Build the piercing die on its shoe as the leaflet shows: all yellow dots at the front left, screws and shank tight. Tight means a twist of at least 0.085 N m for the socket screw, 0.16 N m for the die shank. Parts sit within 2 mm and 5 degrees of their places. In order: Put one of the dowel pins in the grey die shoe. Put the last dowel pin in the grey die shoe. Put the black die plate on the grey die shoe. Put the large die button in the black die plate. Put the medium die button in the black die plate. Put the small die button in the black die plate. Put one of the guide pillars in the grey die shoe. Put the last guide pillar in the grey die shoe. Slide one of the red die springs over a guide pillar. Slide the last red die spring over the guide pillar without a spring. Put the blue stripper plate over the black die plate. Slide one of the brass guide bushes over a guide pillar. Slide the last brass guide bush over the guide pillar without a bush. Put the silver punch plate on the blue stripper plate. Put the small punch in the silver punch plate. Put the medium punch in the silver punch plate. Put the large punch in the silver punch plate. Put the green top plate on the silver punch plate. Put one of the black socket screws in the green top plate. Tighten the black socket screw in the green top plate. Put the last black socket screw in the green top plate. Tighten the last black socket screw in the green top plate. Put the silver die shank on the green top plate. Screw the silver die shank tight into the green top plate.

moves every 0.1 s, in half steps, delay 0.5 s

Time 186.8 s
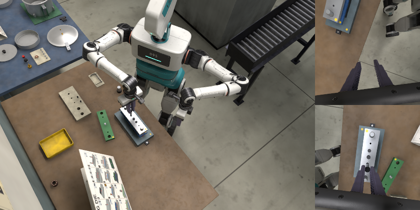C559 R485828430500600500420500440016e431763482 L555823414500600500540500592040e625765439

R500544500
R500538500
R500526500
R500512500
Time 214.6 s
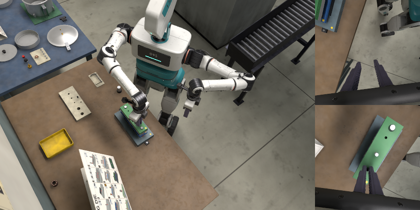C559 R497836414500600500560500580009e453760474 L566823428500600500540500592040e637770448

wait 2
R500500500500456500500
R500500500500412500500
R499500502500396500500
R499500502500394500500
R500500500499394502500
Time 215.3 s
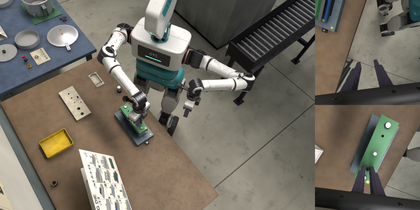C559 R497836414500600500562500579014e453760474 L566823428500600500540500592040e637770448

R500500500499396502500
R500500500500396500500
R500500500500394500500
R500502500500394500500
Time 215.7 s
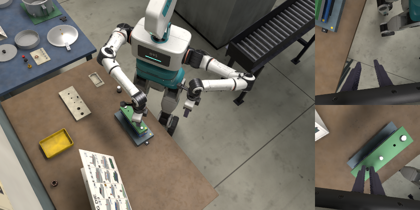C559 R497836414500600500504500600014e451763474 L566823428500600500540500592040e637770448

R500502500500396500500
R498500499500396500500
R500500500500394500500
R500500500500394500500
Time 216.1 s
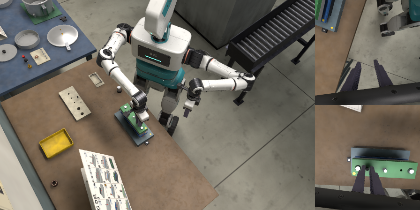C559 R497835414500600500432500573014e450765473 L566823428500600500540500592040e637770448

R500500500500394500500
R500500500500396500500
R502500501500396500500
R500500500500394500500
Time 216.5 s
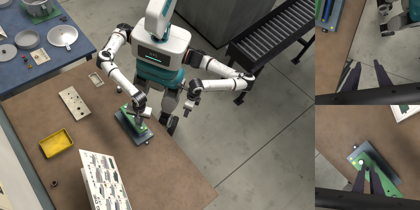C559 R497836414500600500400500503014e450768473 L566823428500600500540500592040e637770448

R500500500500394500500
R500500500500396500500
R500500500500396500500
R500500500500394500500
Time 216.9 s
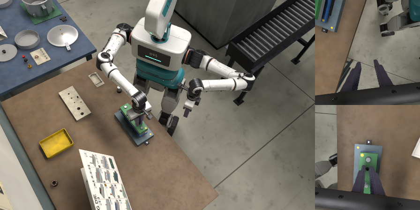C559 R497836414500600500428500431014e449770472 L566823428500600500540500592040e637770448

R500500500499394502500
R500500500499396502500
R500500500502396501500
R500500500502394501500
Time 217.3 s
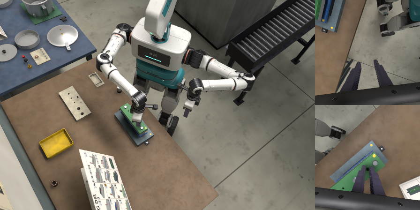C559 R497836414500600500499500400014e449772472 L566823428500600500540500592040e637770448

R500500500500394500500
R500500500500394500500
R500500500500396500500
R503500500500396500500
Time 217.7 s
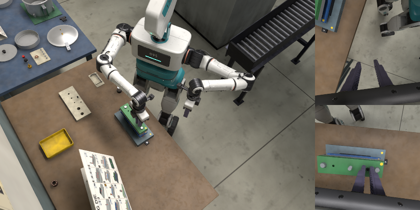C559 R497836414500600499570500429014e449773472 L566823428500600500540500592040e637770448

R500500500500402500487
R500502500500438500500
R499502502499478502500
R502502501
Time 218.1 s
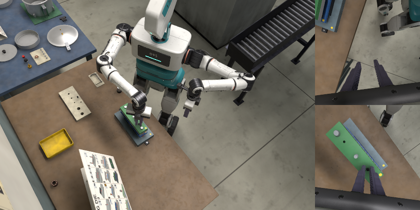C559 R497836414500600500600500491014e449774472 L566823428500600500540500592040e637770448

hold
hold
hold
hold
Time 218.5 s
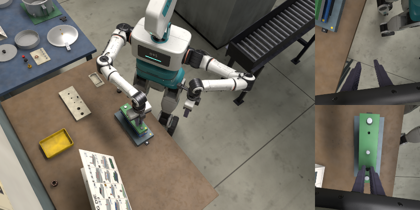C559 R497836414500600500585500553014e449775472 L566823428500600500540500592040e637770448

R502502501501544498500
R502502501501588498500
R502502501500604500500e502490501
R502502501500606500500
R500502500501606498500
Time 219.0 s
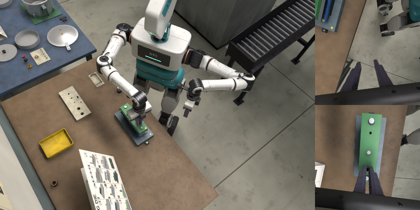C559 R497836414500600499584501554009e449775472 L566823428500600500540500592040e637770448

R500502500501604498500
R500502500500604500500
R500502500500606500500
R499500502498606499500
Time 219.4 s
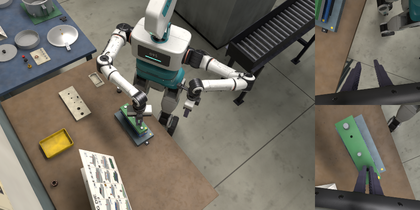C559 R497836414499600499599501486009e449773472 L566823428500600500540500592040e637770448

R499500502498604499500
R499500502501604498500
R499500502501606498500
R499500502500606500500
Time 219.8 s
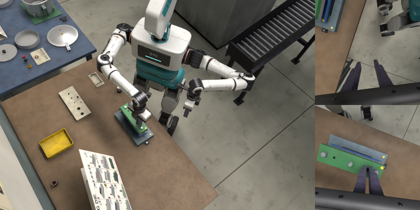C559 R497836414499600500559500420009e449773472 L566823428500600500540500592040e637770448

R499500502500604500500
R499500502500604500500e503484502
R500500503500606500500
R500500503501606498500
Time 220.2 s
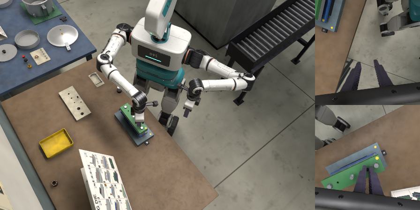C559 R497836414500600499485499401009e449771472 L566823428500600500540500592040e637770448

R500500503501604498500
R500500503501604498500
R500500503502606501500
R500500503502606501500
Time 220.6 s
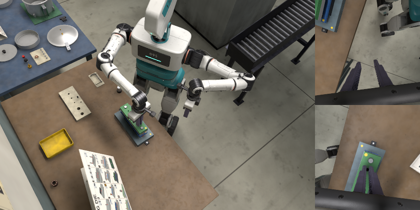C559 R497836414500600499419499442009e449769473 L566823428500600500540500592040e637770448

R500500503500604500500
R500500503501604498500
R500500503501606498500
R500500503500606500500
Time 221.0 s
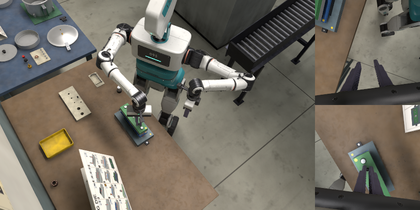C559 R497836414500600499400500507009e450768473 L566823428500600500540500592040e637770448

R500500503500604500500
R500500503501604498500
R500500503501606498500
R502500501500606500500
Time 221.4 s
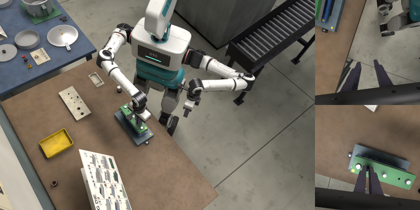C559 R497836414500600500435500576009e450766473 L566823428500600500540500592040e637770448

R502500501500598500515
R502498501500560500505
R502498501501520498500
hold
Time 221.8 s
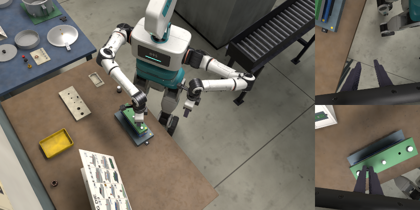C559 R497836414500600499518501598009e451762474 L566823428500600500540500592040e637770448

R497498500500500500500
hold
hold
hold
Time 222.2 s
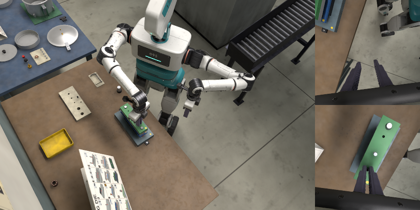C559 R497836414500600499560501580010e452761474 L566823428500600500540500592040e637770448

hold
R501500498
R501500496500492500500
R500500497502456501500
R500500500502418501500
R500500500500400500500
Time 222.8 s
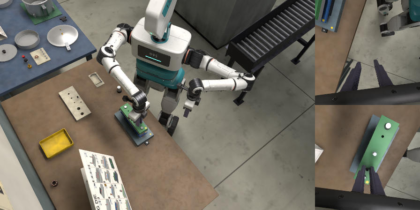C559 R497836415500600500561500580014e452761474 L566823428500600500540500592040e637770448

R498500499498396499500
R500500500500394500500
R500500500500394500500
R500500500500394500500
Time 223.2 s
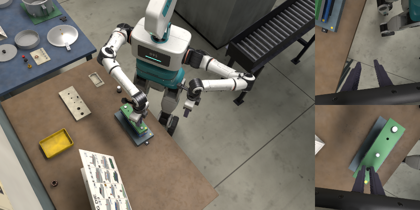C559 R497836414500600500532500595014e452762474 L566823428500600500540500592040e637770448

R500500500500394500500
R500500500500396500500
R500500500500396500500
R500502500500396500500
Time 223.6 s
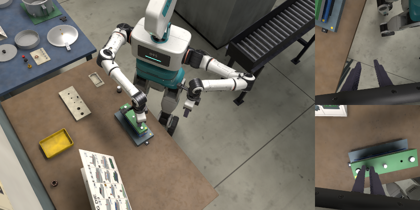C559 R497836414500600500465500593014e451764473 L566823428500600500540500592040e637770448

R498500499498394499500
R500500500500394500500
R500500500500396500500e500502500
R501500498500396500500
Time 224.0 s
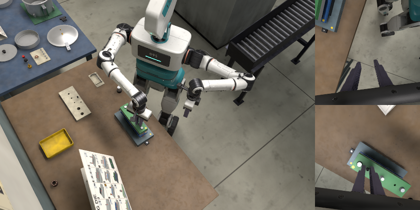C559 R497836414500600500405500531014e450768473 L566823428500600500540500592040e637770448

R500500500500396500500
R500500500500394500500
R500500500500394500500
R500500500500396500500
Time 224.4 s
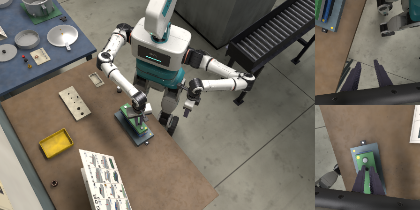C559 R497836414500600500411500454014e450769472 L566823428500600500540500592040e637770448

R500500500500396500500
R500500500500394500500
R500500500500394500500
R500500500500396500500
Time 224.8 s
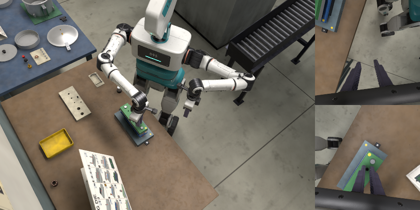C559 R497836414500600500461500408014e450770472 L566823428500600500540500592040e637770448

R500500500500396500500
R500500500500394500500
R500500500499394502500
R500500500499396502500
